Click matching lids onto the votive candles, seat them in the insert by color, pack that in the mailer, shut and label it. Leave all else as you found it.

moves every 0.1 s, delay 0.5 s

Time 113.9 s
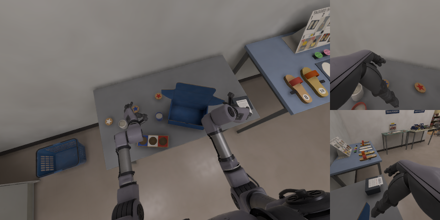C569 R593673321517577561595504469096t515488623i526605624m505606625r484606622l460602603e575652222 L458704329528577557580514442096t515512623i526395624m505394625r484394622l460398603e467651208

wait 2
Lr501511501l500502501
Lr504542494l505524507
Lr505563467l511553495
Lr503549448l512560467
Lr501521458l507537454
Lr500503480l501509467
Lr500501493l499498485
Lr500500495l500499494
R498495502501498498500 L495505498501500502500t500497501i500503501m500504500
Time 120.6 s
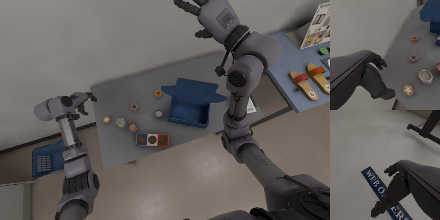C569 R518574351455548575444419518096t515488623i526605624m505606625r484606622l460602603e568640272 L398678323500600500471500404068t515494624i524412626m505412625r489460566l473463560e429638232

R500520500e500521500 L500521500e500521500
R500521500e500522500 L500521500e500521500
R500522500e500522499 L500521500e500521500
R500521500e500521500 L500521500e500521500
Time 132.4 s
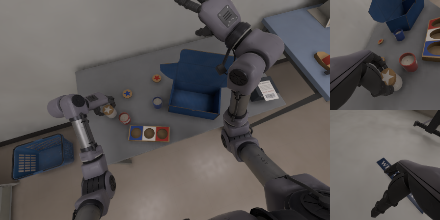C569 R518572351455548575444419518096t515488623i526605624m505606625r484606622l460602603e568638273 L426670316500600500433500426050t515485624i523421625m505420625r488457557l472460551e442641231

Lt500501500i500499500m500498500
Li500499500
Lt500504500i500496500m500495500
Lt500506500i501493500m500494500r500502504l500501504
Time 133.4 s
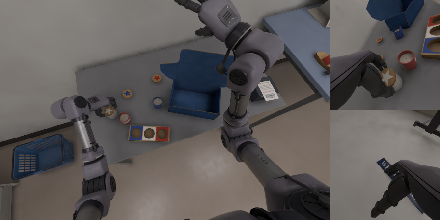C569 R518572351455548575444419518096t515488623i526605624m505606625r484606622l460602603e568638273 L426673316500600500433500426063t515492624i524414625m505414625r488459560l473461554e442642230

L450498484500490500500
L451503484500491500500
L451505484500492500500
L450507483500492500500
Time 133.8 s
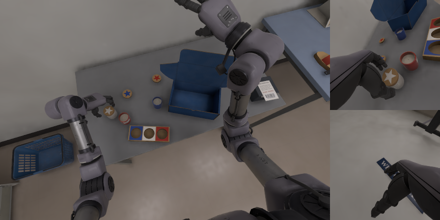C569 R518572351455548575444419518096t515488623i526605624m505606625r484606622l460602603e568638273 L420668314500600500438500422067t515494624i524412626m505412625r489460565l473462559e436642228

L451508483500492500500
L451510483500490500500
L452510483500489500500
L460510485500489501500
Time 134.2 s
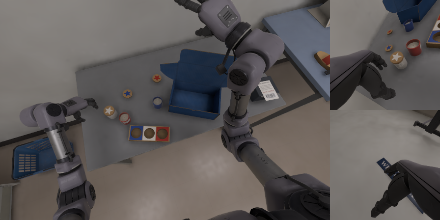C569 R518572351455548575444419518096t515488623i526605624m505606625r484606622l460602603e568638273 L400667308500600500449500414068t515495624i524412625m505412625r489460566l473462559e419639219

L470508489500491501500
L483506494500494500500
hold
hold
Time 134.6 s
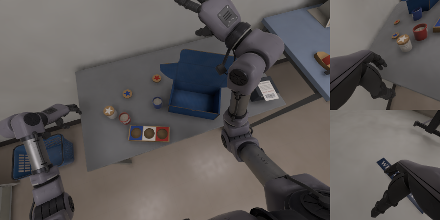C569 R518572351455548575444419518096t515488623i526605624m505606625r484606622l460602603e568638273 L380671301500600500460500408068t515495624i524412625m505412625r489460566l473462559e407635211

L501500500
hold
B500498495
B501494484
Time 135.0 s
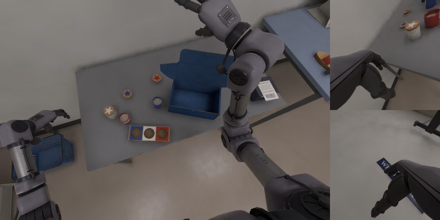C569 R518572351455548575444419518096t515488623i526605624m505606625r484606622l460602603e568638274 L369673297501600499471500404068t515495624i524412625m505412625r489460566l473462559e403633208

B502488469
B502482454
B502477441
B502473432
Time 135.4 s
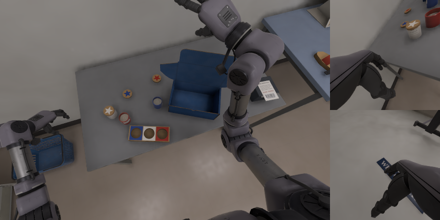C569 R518572351455548575444419518096t515488623i526605624m505606625r484606622l460602603e568638273 L369673297500600499471500404068t515495624i524412625m505412625r489460566l473462559e404633209

B503471425
B503470424
B502470424
B502472428
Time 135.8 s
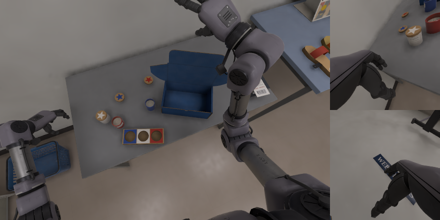C569 R518572351455548575444419518096t515488623i526605624m505606625r484606622l460602603e571638273 L369673297500600500471500404068t515495624i524412625m505412625r489460566l473462559e405633211

B502475436
B502480447
B502484458
B501490473
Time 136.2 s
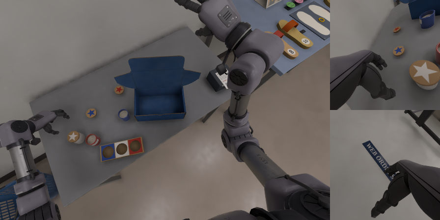C569 R518572351454548575444419518096t515488623i526605624m505606625r484606622l460602603e572638272 L369673297500600499471499404068t515495624i524412625m505412625r489460566l473462559e405633212

hold
hold
hold
hold
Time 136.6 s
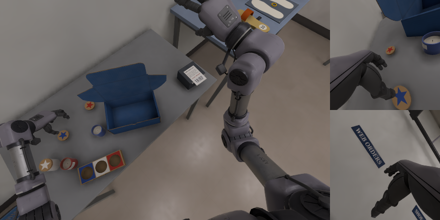C569 R518572351454548575444419518096t515488623i526605624m505606625r484606622l460602603e569638273 L369673297500600499471499404068t515495624i524412625m505412625r489460566l473462559e404633210

hold
hold
hold
L496500492500496500500
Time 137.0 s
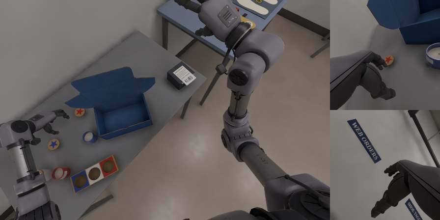C569 R518572351454548575444419518096t515488623i526605624m505606625r484606622l460602603e568638274 L369673297500600499471499404068t515495624i524412625m505412625r489460566l473462559e404633208

L491500483500492500500
L485500471500487500500
L481499464500485500500
L479499460500483500500
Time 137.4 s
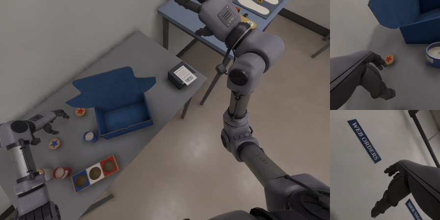C569 R518572351455548575444419518096t515488623i526605624m505606625r484606622l460602603e568638273 L369673297500600499471500404068t515495624i524412625m505412625r489460566l473462559e403633208

L480501462500484500500
L486506473500488500500
L493510486501493500500
L498509495
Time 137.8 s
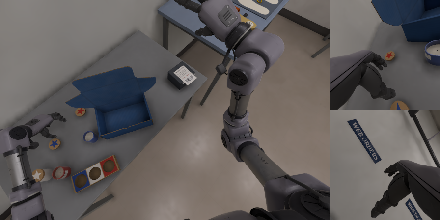C569 R518572351455548575444419518096t515488623i526605624m505606625r484606622l460602603e568638273 L365673289500600499484499401068t515495624i524411625m505412625r489460566l473462559e399632194

L499505498500499501500
hold
hold
hold
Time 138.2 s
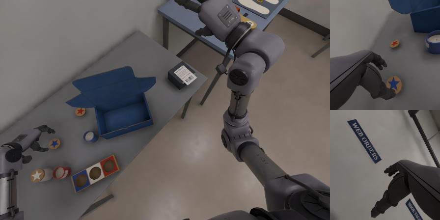C569 R518572351454548575444419518096t515488623i526605624m505606625r484606622l460602603e568638274 L358675276500600500503500400068t515495624i524411625m505412625r489460566l473462559e394627180

L500511500500500499500t500499500
L499522499t500493500i500503500m500503500
L500525499t500498500i500501500m500501500
L500519500t500497500i500504500m500504500
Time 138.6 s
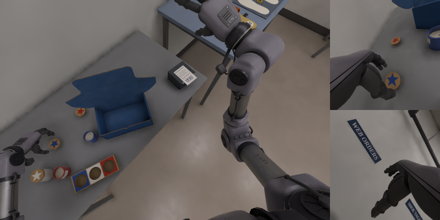C569 R518572351455548575444419518096t515488623i526605624m505606625r484606622l460602603e568638273 L357676275500600500505500400068t515495624i524411625m505412625r489460566l473462559e395627179

L500511500t500496500i500505500m500505500
Lm500505500
Li500505500m500504500
Lt500489499i500505500m500505499r500500499l500500499
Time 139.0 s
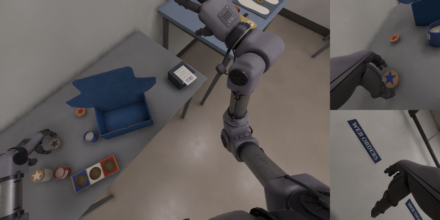C569 R518572351455548575444419518096t515488623i526605624m505606625r484606622l460602603e568638273 L357683275501600500505500400063t515491624i524413625m505413625r489460566l473462559e397630181

Lt500499500i500501500m500501500r500500501l500501500
Lt500499500i500502500m500501500r500500501
Lt501486498i499509499m500508499r500500498l500500499
Lt502472494i499515498m500514497l500500497
